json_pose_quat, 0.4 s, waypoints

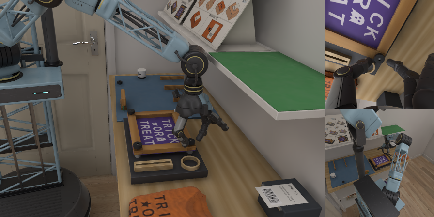R 586 629 91, 2 7 -100, -23 97 6, 37, tips 0 -32 175, 30 125 157, 0 29 178, -30 124 157. Base. Camera 1329 225 621, -83 32 -45, 34 94 4
{"arm": {"position": [0.586, 0.629, 0.091], "rotation": [0.012, -0.118, 0.992, 0.034], "gripper": 0.037, "thumb": [0.000, -0.032, 0.175], "index": [0.030, 0.125, 0.157], "middle": [0.000, 0.029, 0.178], "ring": [-0.030, 0.124, 0.157]}, "base": [0.000, 0.000, 0.000]}

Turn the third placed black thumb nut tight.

{"arm": {"position": [0.581, 0.629, 0.092], "rotation": [-0.005, 0.264, 0.964, 0.038], "gripper": 0.034, "thumb": [0.000, -0.030, 0.176], "middle": [0.000, 0.028, 0.178], "ring": [-0.030, 0.124, 0.156]}}
